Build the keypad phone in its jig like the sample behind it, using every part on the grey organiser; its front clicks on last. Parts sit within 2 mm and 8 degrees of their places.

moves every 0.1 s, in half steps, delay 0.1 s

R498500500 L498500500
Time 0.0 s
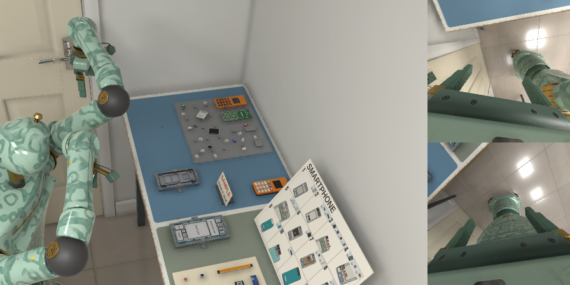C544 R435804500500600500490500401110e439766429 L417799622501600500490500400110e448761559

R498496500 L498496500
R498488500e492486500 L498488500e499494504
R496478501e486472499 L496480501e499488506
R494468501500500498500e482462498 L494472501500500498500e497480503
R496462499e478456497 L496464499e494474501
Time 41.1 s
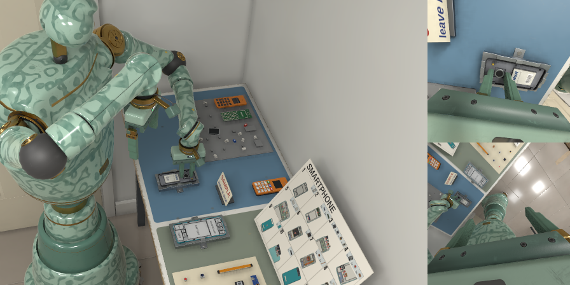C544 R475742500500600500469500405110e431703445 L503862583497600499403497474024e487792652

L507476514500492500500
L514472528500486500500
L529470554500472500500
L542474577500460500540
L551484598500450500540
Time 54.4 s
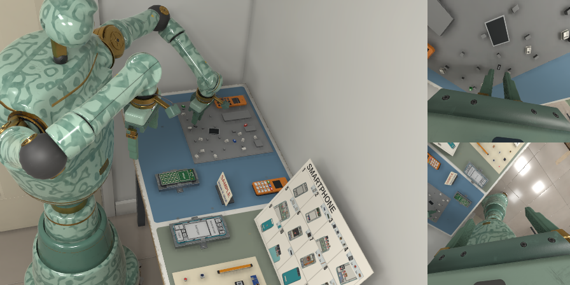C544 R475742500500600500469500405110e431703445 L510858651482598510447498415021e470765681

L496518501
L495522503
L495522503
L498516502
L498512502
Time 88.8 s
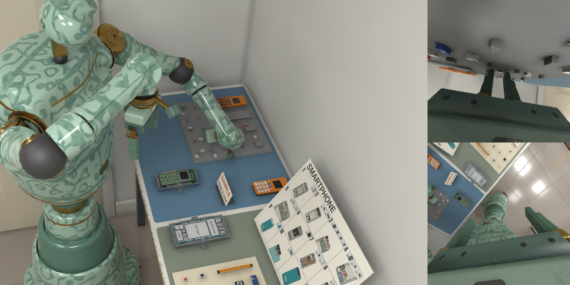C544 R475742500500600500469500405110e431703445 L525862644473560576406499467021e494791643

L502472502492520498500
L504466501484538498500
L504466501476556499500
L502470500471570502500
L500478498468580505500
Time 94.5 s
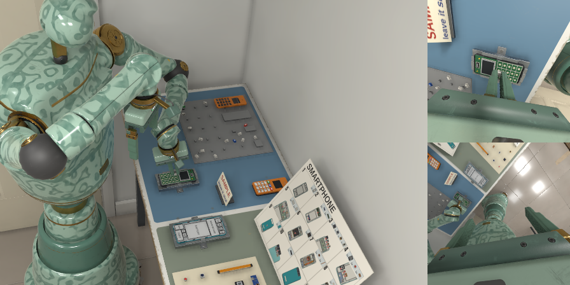C544 R475742500500600500469500405110e431703445 L492854574516598511406518470007e490797640

L492510488498492500500
L497506495
hold
hold
hold
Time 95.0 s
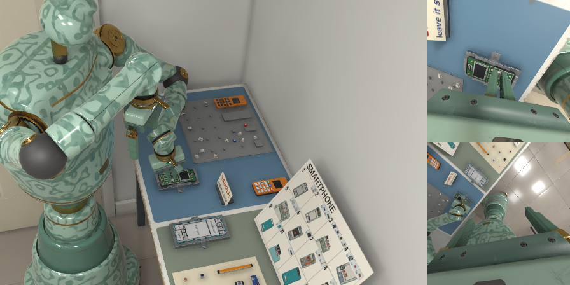C544 R475742500500600500469500405110e431703445 L491855572515598510408518466007e489799639

hold
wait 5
L489502502
L481504504
L479506503500502500500
L485508503
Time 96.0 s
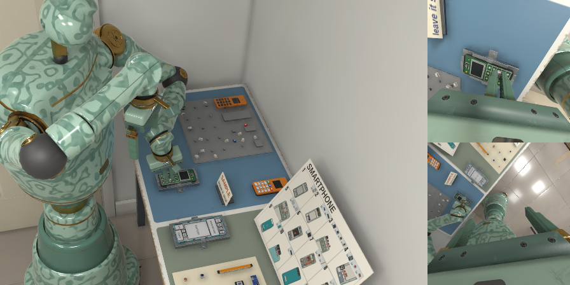C544 R475742500500600500469500405110e431703445 L488856573516598510407518467007e488800639

L492506500
L496504501
L496506501
L498508500
L500508500
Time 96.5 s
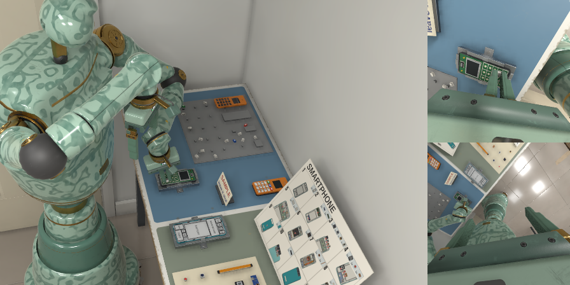C544 R475742500500600500469500405110e431703445 L487858573516598510407518467007e487801639

L500506500
L500504500
hold
L498500500
hold
L496500499499502504500
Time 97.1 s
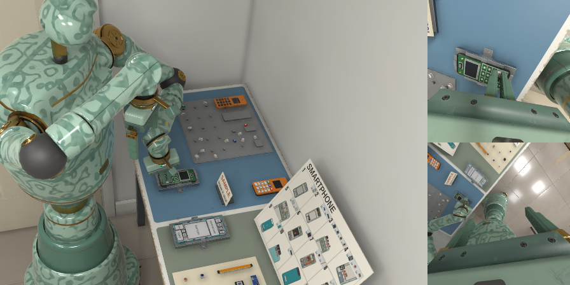C544 R475742500500600500469500405110e431703445 L487859573515598510407518467007e487801639

L496500499498502508500
L500500502495504513500
L500500502494504519500
L500500502494504515500
L502500502498502510500
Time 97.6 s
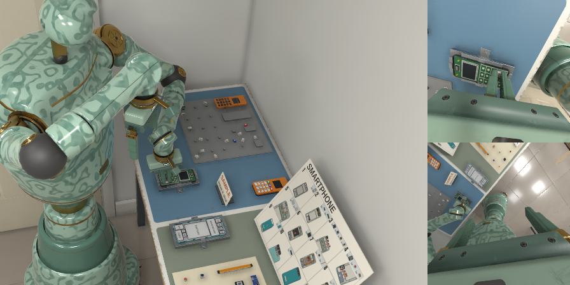C544 R475742500500600500469500405110e431703445 L486859573504600506405505470007e487799642

L500500502
hold
hold
L498500502500500500505
hold
hold
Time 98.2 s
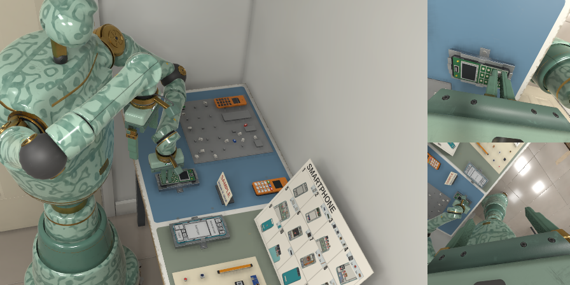C544 R475742500500600500469500405110e431703445 L486859574501600506405503470012e487799642

hold
hold
hold
L500492500
L502484500
L510478509
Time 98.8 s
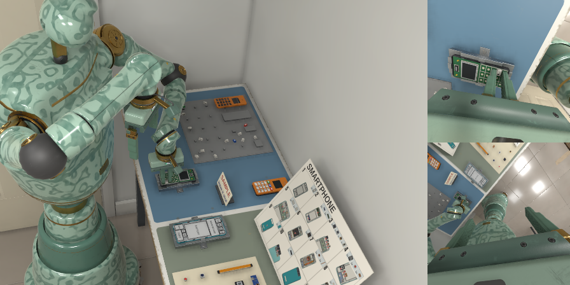C544 R475742500500600500469500405110e431703445 L486858574501600506405503470012e488798642

L520474521502498500500
L539478538503498503500
L554488551505496503510
L569496565507496504500
L579498574509496504500
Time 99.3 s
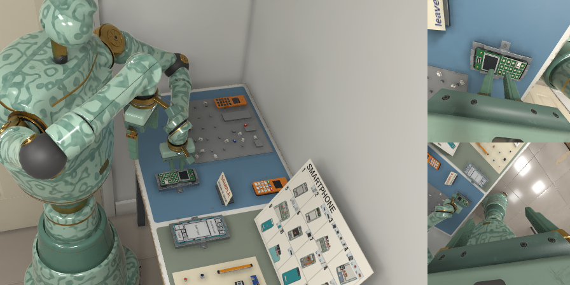C544 R475742500500600500469500405110e431703445 L501853587499599511405502468022e489790651

L582498579509494504500
L581500578507494504500
L582498579507494504500
L583498577509494504500
L582498579509494504500
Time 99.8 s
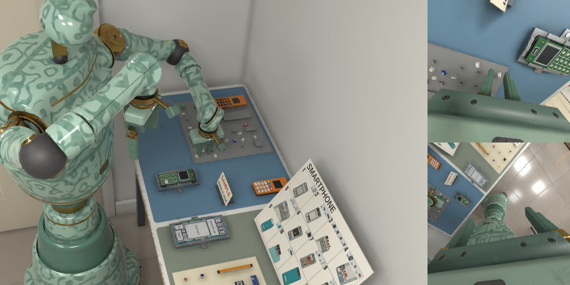C544 R475742500500600500469500405110e431703445 L522853607493598517407500463022e489783657

L581498576509494504500
L581498578509494504500
L578500573508496502500
L564510562508496502500
L550518549506498501500
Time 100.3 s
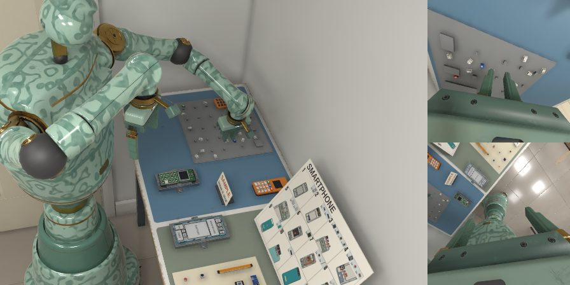C544 R475742500500600500469500405110e431703445 L545855628487596524409498458022e493781654

L533518528504498501500
L517514514
L508508508
L503506503
hold
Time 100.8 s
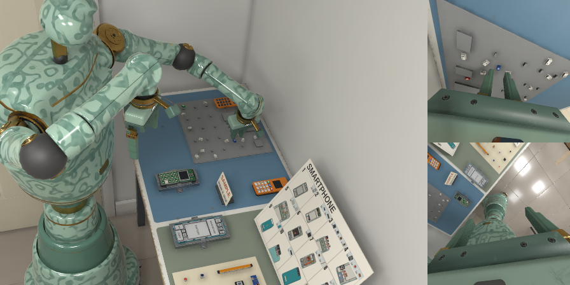C544 R475742500500600500469500405110e431703445 L549858632487596525410499457022e495783650

hold
hold
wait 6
L498508502502502500490
L497518505
L497522505500502500500
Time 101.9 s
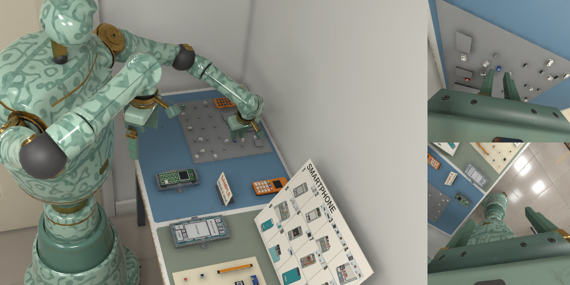C544 R475742500500600500469500405110e431703445 L548859632487596526409499458012e495784649

L497520505
L497516505
L498510502
L498506502
L500504502
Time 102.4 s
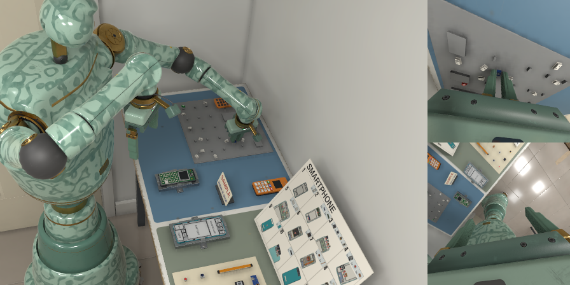C544 R475742500500600500469500405110e431703445 L548864633487596526409499458012e494786648

hold
hold
L498500500500502500495
hold
hold
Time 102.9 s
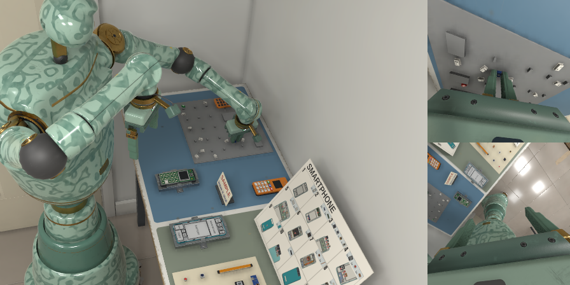C544 R475742500500600500469500405110e431703445 L548865633487596526409499459007e494786648

hold
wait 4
L500492500
L500484500
L495476495498510500500
L488470489498524500500
